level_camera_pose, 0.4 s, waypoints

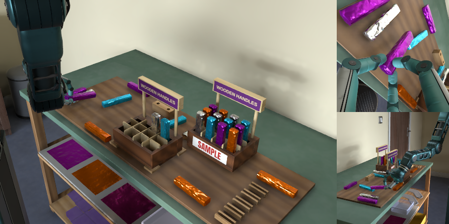R -378 735 1237, 52 72 46, 85 -35 -40, 20, tips 0 -22 152, 7 4 149, -21 12 152. Base. Camera 834, 1 55 84, 100 -2 0
R406684559552572546585465460020t500500500i500500500m500500500 B500500500

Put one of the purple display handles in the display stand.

R408683559553569549584461463005t499512494i498499499m512487492
